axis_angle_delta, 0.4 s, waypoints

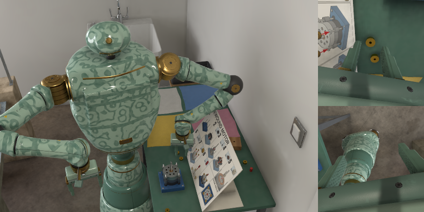R 354 -208 275, 0 1 -100, 1 -100 -1, 98. L 123 280 53, -1 -1 -100, -36 -93 2, 38. Base. Camera 1215 -180 1335, -74 23 -63, 32 95 -2

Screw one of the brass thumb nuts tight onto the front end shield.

right position: 0.0 0.0 0.0
left position: -0.2 0.1 -3.4; rotation: -0.03 0.03 1.00 7.6; gripper: 3.1
base: 0.0 0.0 0.0
